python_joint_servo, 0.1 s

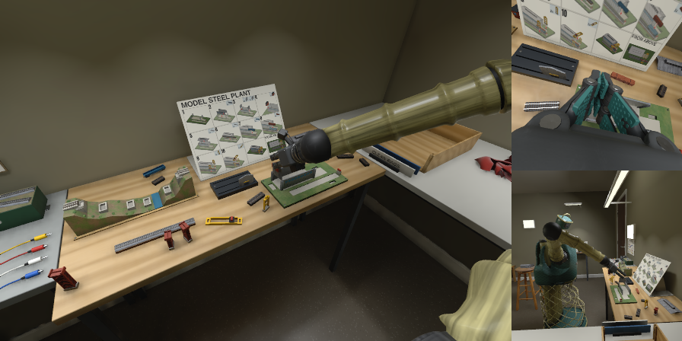R joints 154 55 12 130 42 34 88, 708 -346 114, 75 9 -66, 12 -99 0, 2. Torso joints 533. Base. Head -22 38. Camera 130 -33 575, 73 -30 -61, -38 -93 0
arm.servo_j([2.688, 0.965, 0.212, 2.274, 0.727, 0.585, 1.540])
arm.gripper.move(0.002)
torso.move(0.533)
base.move(0.000, 0.000, 0.000)
head.move(-0.385, 0.657)

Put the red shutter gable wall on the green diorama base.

arm.servo_j([2.670, 1.015, 0.233, 2.290, 0.650, 0.621, 1.563])
arm.gripper.move(0.000)
